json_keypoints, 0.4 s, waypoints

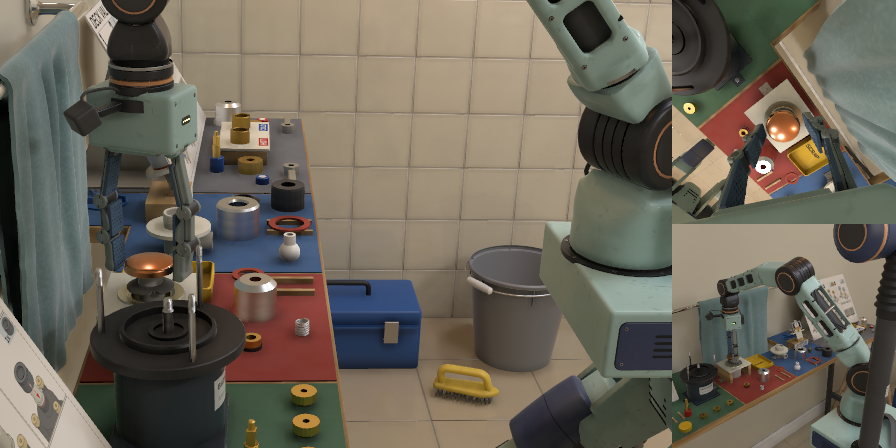R 584 98 101, 0 0 -100, 93 -38 0, 66. Base. Camera 466 1103 521, -7 -93 -36, -100 7 3
{"arm": {"points": [584.2, 98.1, 220.5, 543.8, 114.2, 100.7, 623.8, 81.8, 100.4]}, "base": [0.0, 0.0, 0.000]}

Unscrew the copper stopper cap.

{"arm": {"points": [583.3, 98.6, 220.5, 555.0, 109.8, 100.6, 610.8, 87.2, 100.4]}}
